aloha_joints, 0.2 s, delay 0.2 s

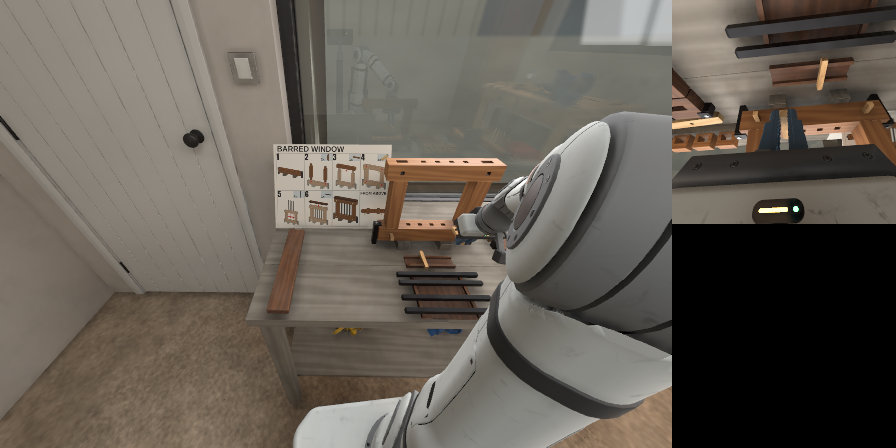R joints 40 -2 123 26 37 -51, 444 -247 887, 48 -6 -87, 12 99 0, 9. Torso joints 268. Base. Camera 9 142 1312, 78 -8 -62, -10 -100 0
[0.702, -0.032, 2.140, 0.454, 0.649, -0.894, 0.08, 0.268, 0.000, 0.000, 0.000]

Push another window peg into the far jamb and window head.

[0.770, -0.030, 1.884, 0.383, 0.910, -0.838, 0.00, 0.269, 0.000, 0.000, 0.000]
